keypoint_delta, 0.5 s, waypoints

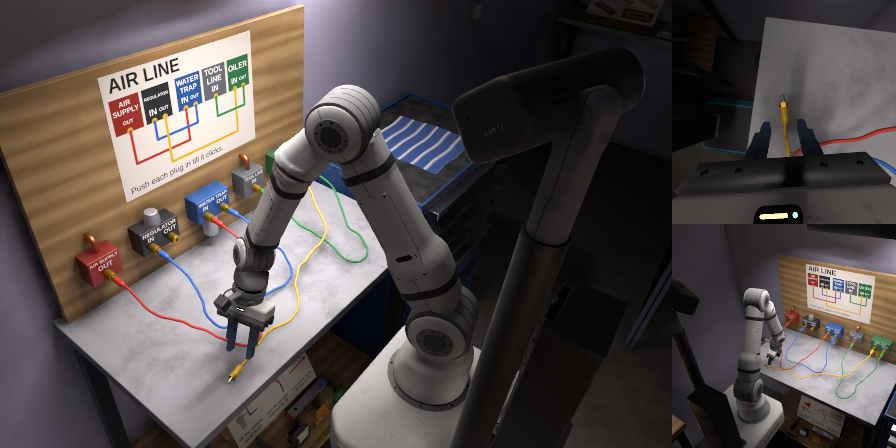R -162 914 739, -14 94 -31, -91 0 42, 38. Base. Camera 975, 3 61 79, 100 -5 0

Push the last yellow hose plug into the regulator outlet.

R492504484500500500500500500 B500500500
